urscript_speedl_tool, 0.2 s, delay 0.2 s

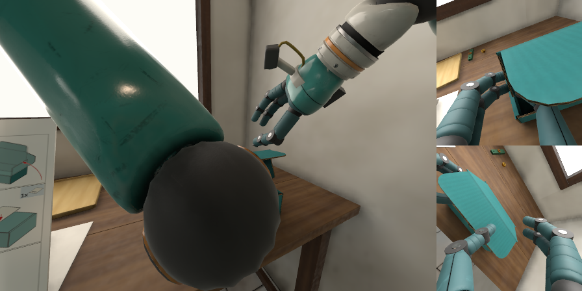R 87 39 302, -40 64 65, 23 -62 75, 45, tips 0 -32 146, 12 31 147, -12 31 147. L -61 159 275, -25 45 86, 95 29 12, 0, tips 0 8 145, 12 -12 147, -12 -5 145. Base. Head -4 14. Camera 282, 0 24 97, 100 0 0

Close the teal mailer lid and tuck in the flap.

speedl(in_tool([0.044, -0.021, 0.013, 0.14, -0.19, -0.65]), a=5) # right
rq_move(164) # right
set_thumb([0.000, 0.000, 0.000]) # right
set_index([0.000, 0.000, 0.000]) # right
set_middle([0.000, 0.000, 0.000]) # right
speedl(in_tool([0.000, 0.000, 0.000, 0.00, 0.00, 0.00]), a=5) # left
rq_move(255) # left
set_thumb([0.000, 0.000, 0.000]) # left
set_index([0.000, 0.000, 0.000]) # left
set_middle([0.000, 0.000, 0.000]) # left
set_base([0.000, 0.000, 0.00])
set_head([0.00, 0.00])
